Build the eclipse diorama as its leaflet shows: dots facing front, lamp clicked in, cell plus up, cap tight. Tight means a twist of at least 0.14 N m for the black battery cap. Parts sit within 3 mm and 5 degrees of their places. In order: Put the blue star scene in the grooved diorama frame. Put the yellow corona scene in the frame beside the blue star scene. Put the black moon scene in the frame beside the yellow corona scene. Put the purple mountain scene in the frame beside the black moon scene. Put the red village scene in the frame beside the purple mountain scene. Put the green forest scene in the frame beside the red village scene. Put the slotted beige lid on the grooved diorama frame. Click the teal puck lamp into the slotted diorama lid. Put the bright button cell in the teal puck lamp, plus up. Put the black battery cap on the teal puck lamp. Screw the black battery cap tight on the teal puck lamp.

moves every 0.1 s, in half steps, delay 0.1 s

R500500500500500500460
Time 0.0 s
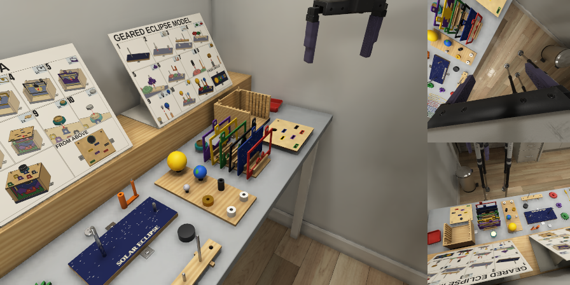C534 R561546382501600501598499518110e646514384

R489508511502498501460
R472518525504494502460
R457534541510488506500
R449548550517480511460
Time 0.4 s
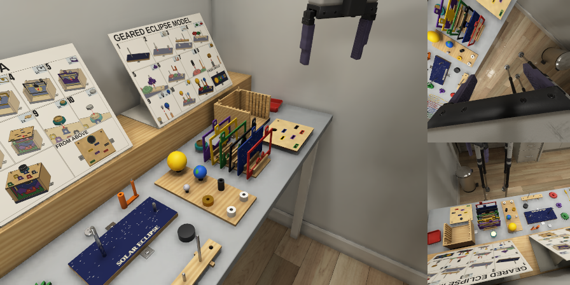C534 R557548385500600502598500521094e644514385

R449554550522474515460
R453552546524470516463
R457548541525470517500
R461544538525470517500
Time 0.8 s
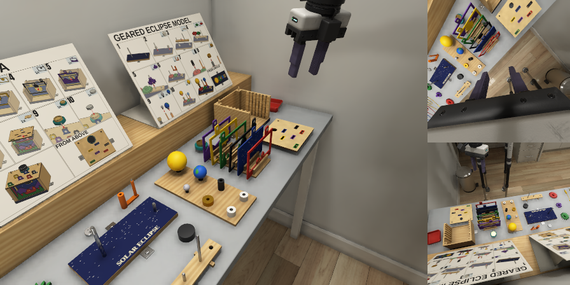C534 R548558395489598515592505538037e641521389

R464544535525470517500
R465544533525468517500
R465544533525468517500
R463544532523470518500
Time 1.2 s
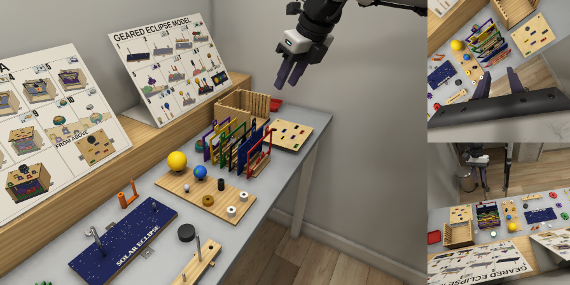C534 R541566401476593526583506555036e643530391

R463548532523470518500
R462552534524470516500
R461558536524472516500
R460564535522474515500
